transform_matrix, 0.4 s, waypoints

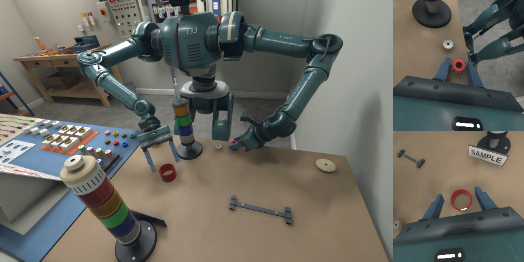R 533 85 65, 52 53 -67, 70 -71 -2, 74. L 334 280 26, -19 -72 -67, -97 25 0, 38. Base. Camera 857 391 500, -71 -37 -60, -37 92 -13
right matrix: 0.488 0.703 0.518 0.533 0.463 -0.711 0.530 0.085 0.740 -0.019 -0.672 0.065; gripper: 0.074
left matrix: -0.167 -0.967 -0.190 0.334 -0.651 0.253 -0.716 0.280 0.741 0.004 -0.672 0.026; gripper: 0.038
base: 0.000 0.000 0.000

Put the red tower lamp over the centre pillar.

right matrix: 0.488 0.703 0.518 0.533 0.462 -0.711 0.530 0.084 0.740 -0.019 -0.672 0.065
left matrix: -0.166 -0.968 -0.190 0.334 -0.653 0.252 -0.715 0.280 0.739 0.005 -0.673 0.020; gripper: 0.036
